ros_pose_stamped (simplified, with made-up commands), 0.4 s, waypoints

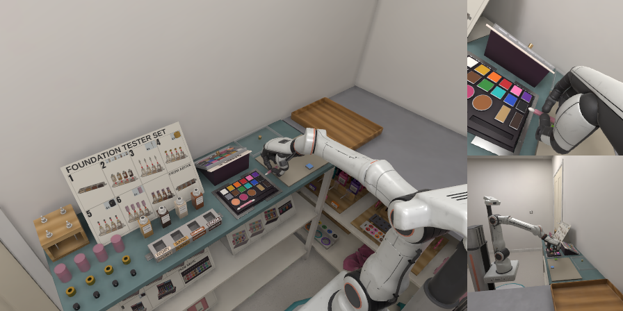R 594 -97 52, 10 0 -99, 99 -4 10, 0, tips 24 54 155, 26 77 157, 9 61 93, -14 58 83, -30 58 75. Base. Camera -41 582 930, 60 -46 -66, -60 -80 0
pose: {position: {x: 0.5945, y: -0.0975, z: 0.0519}, orientation: {x: 0.719, y: 0.693, z: 0.036, w: 0.035}}
gripper: {position: 0.0000}
thumb: {thumb_x: 0.0241, thumb_y: 0.0537, thumb_z: 0.1548}
index: {index_x: 0.0261, index_y: 0.0770, index_z: 0.1569}
middle: {middle_x: 0.0094, middle_y: 0.0614, middle_z: 0.0928}
ring: {ring_x: -0.0137, ring_y: 0.0578, ring_z: 0.0829}
little: {little_x: -0.0302, little_y: 0.0576, little_z: 0.0747}
base: {forward: 0.0000, left: 0.0000, turn_left: 0.000}

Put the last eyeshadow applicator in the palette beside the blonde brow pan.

pose: {position: {x: 0.5521, y: -0.0260, z: 0.0362}, orientation: {x: 0.730, y: 0.678, z: 0.062, w: 0.058}}
thumb: {thumb_x: 0.0253, thumb_y: 0.0617, thumb_z: 0.1510}
index: {index_x: 0.0272, index_y: 0.0702, index_z: 0.1532}
middle: {middle_x: 0.0094, middle_y: 0.0637, middle_z: 0.0887}
ring: {ring_x: -0.0143, ring_y: 0.0602, ring_z: 0.0800}
little: {little_x: -0.0307, little_y: 0.0594, little_z: 0.0722}
base: {forward: 0.0000, left: -0.0001, turn_left: 0.000}
